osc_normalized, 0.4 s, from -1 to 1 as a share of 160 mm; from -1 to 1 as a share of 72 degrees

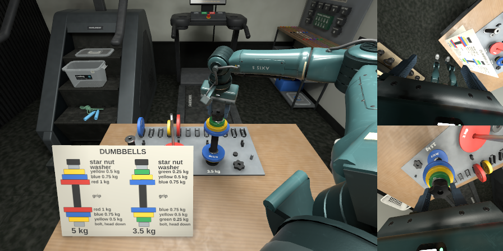R 479 -460 276, 13 -20 -97, 83 55 0, 48. L 547 180 496, 0 0 -100, 0 -100 0, 110. Base. Head -36 39. Camera 99 -51 658, 63 -46 -63, -59 -81 0

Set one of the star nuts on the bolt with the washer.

[0.004, -0.003, -0.014, 0.000, 0.000, 0.000, 0.31, 0.000, 0.000, 0.000, 0.000, 0.000, 0.000, -1.00, 0.000, 0.000, 0.000, 0.000, 0.000]
